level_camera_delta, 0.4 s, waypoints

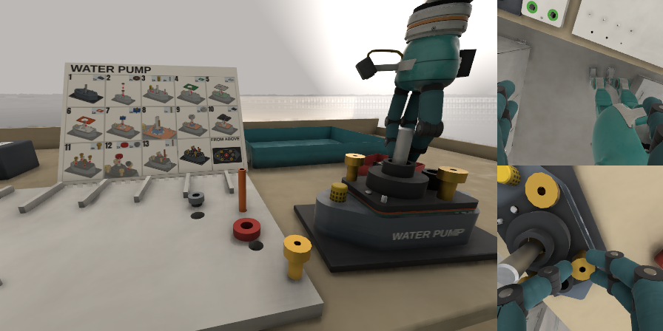R 233 79 304, 0 100 0, 28 0 96, 14, tips 0 -16 144, 12 13 145, -12 17 146. L -355 -209 -18, 0 100 0, 88 0 48, 126, tips 0 75 145, 12 -74 147, -12 -74 147. Base. Head -29 18. Camera 189, 0 31 95, 100 0 0

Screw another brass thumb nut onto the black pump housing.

R501500500500500500506t500497500i500503500m500503500 L500500500 B500500500 E501499
